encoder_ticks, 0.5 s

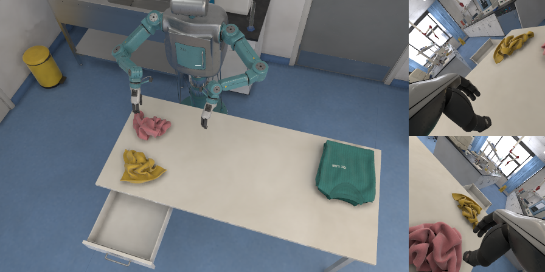R joints 65 37 -53 101 43 -83 42, 568 -183 1023, 0 0 -100, 99 13 0, 45, tips 15 17 125, 21 77 125, 4 77 126. L joints 83 52 -80 106 53 -69 55, 551 236 1022, 0 0 -100, -100 5 0, 50, tips 15 -14 124, 21 -79 126, 4 -79 125. Torso joints 349. Base. Camera 1598 603 2678, -49 -18 -85, -30 95 -3
2783,2471,1444,3199,2535,1107,2525,45,15,17,125,21,77,125,4,77,126,2998,2644,1136,3257,2657,1258,2676,50,15,-14,124,21,-79,126,4,-79,125,349,0,0,2048

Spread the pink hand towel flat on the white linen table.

2784,2470,1444,3199,2534,1106,2525,45,15,17,125,21,77,126,4,77,126,2997,2645,1136,3257,2657,1260,2675,50,15,-14,124,21,-79,126,4,-79,125,349,2,-83,2049
